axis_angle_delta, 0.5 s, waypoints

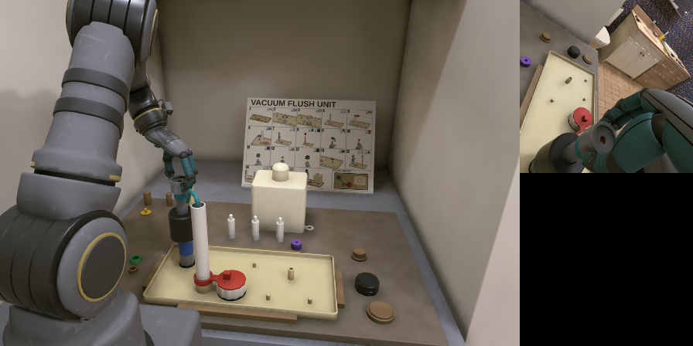R 439 13 221, 1 -1 -100, -51 -86 0, 31, tips 12 17 104, 18 61 105, 4 61 105. Base. Camera -222 -237 541, 91 12 -40, 13 -99 0

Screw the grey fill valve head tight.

position: 0.1 0.0 0.0; rotation: 0.02 0.02 1.00 19.6; gripper: 4.0; thumb: 0.0 -0.5 0.0; index: 0.0 0.5 0.0; middle: 0.0 0.5 0.0
base: 0.0 0.0 0.0
